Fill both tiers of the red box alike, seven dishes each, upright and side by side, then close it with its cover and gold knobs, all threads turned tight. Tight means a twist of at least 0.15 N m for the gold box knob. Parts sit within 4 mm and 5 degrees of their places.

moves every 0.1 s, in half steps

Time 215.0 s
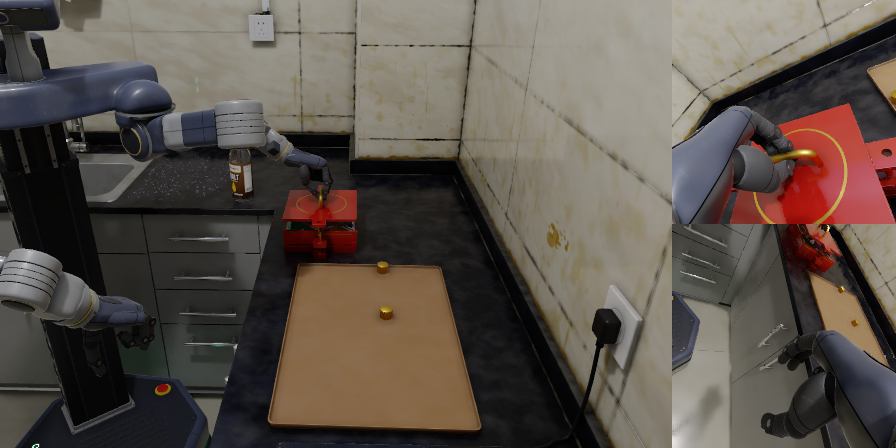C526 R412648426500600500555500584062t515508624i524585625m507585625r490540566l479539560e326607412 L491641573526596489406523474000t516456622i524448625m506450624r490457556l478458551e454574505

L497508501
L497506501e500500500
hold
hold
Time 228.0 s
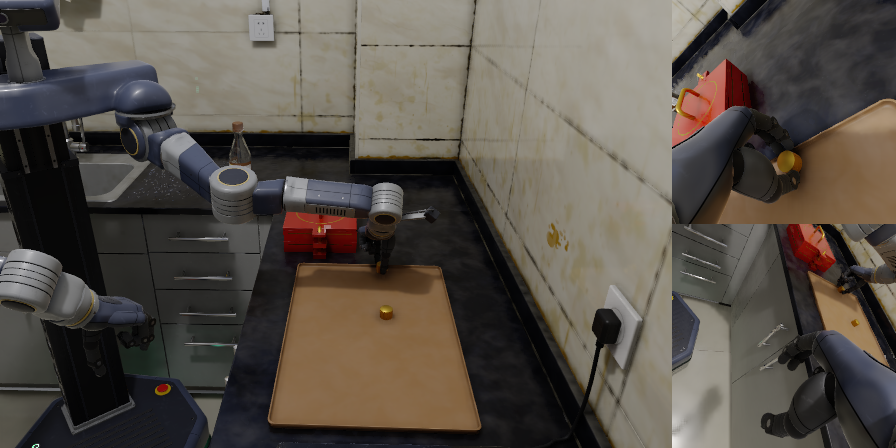C526 R412648426500600500555500584062t515508624i524585625m507585625r490540566l479539560e326607412 L528664526500600500504500400025t515470624i524431625m507429625r490460566l479461560e449607498

Lt500496500i500499500
Lt500496500
Lt500499499i499500500m500501500
Lt500495498i499503500m500503499r500500499l500500499
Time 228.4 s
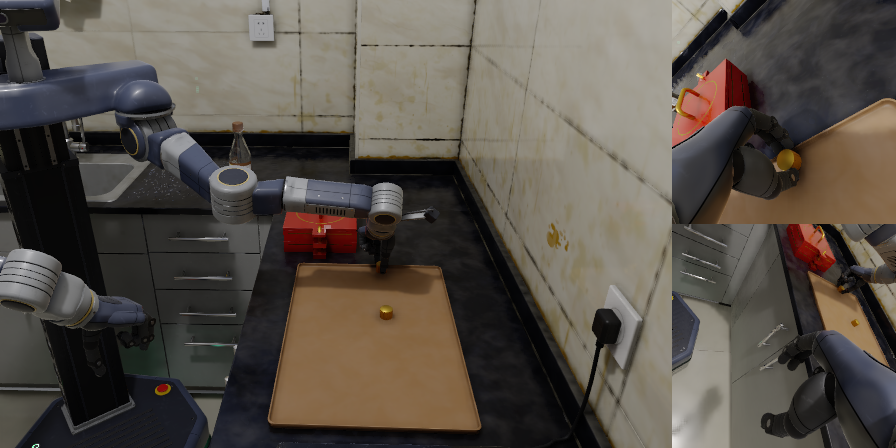C526 R412648426500600500555500584062t515508624i524585625m507585625r490540566l479539560e326607412 L528664526500600500504500400023t515468625i524430625m507428625r490460566l479461560e449607498

Lt500494498i499504500m500504499r500500497l500500497
hold
Lt501494498r500500497l500500497
Lt501492498i500503499m499504499r500500497l501499498
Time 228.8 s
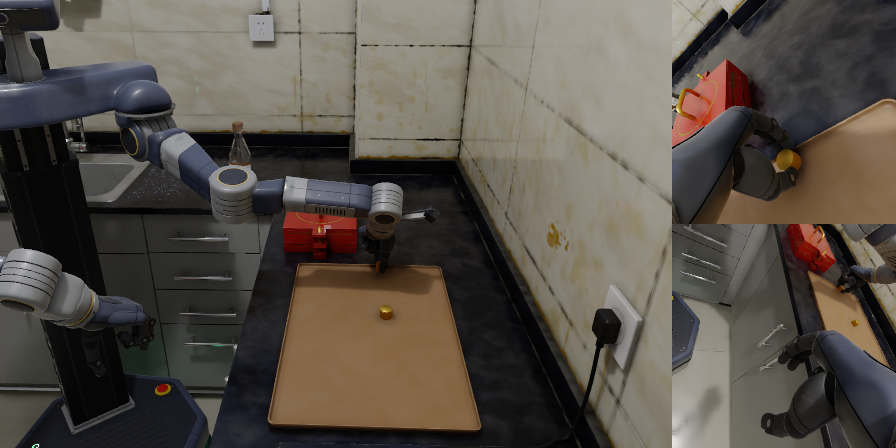C526 R412648426500600500555500584062t515508624i524585625m507585625r490540566l479539560e326607412 L527664526500600500504500400020t515467624i523432625m507430625r490460563l479461557e449607498

Lt501491498l501499498
Li500504499m499505499r500500497l500499498
L497496501t502489497m500506499l500500498
L497480501i499504499r500499497l500500498e503486499
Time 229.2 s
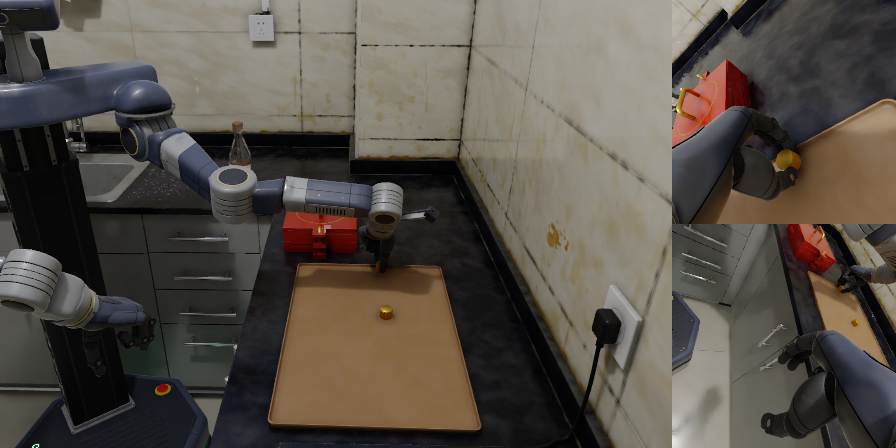C526 R412648426500600500555500584062t515508624i524585625m507585625r490540566l479539560e326607412 L528664526500600500504500400019t514466624i524433625m506430625r490460559l479460554e449607498

L495460502500498500500e499478496
L479436512500492500500t502489497i499505499m500506498l500499498e494468485
L457424521500484500500r499499498
L431432534500476500500
